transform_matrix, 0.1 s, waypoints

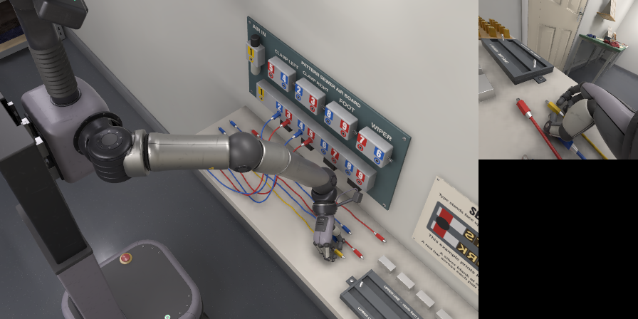R 455 -516 -1, 19 -50 -85, -93 -36 0, 10, tips 15 23 90, 15 55 92, 6 36 62, -8 34 56. Base. Camera -143 -952 1269, 36 52 -77, 80 -60 -4
matrix: 0.303 -0.934 0.188 0.455 -0.791 -0.357 -0.497 -0.516 0.531 0.002 -0.847 -0.001; gripper: 0.010; thumb: 0.015 0.023 0.090; index: 0.015 0.055 0.092; middle: 0.006 0.036 0.062; ring: -0.008 0.034 0.056
base: 0.000 0.000 0.000

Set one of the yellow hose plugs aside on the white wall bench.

matrix: 0.304 -0.934 0.190 0.455 -0.791 -0.358 -0.496 -0.516 0.531 0.001 -0.847 -0.001; index: 0.015 0.055 0.091; middle: 0.006 0.036 0.061; ring: -0.008 0.034 0.055
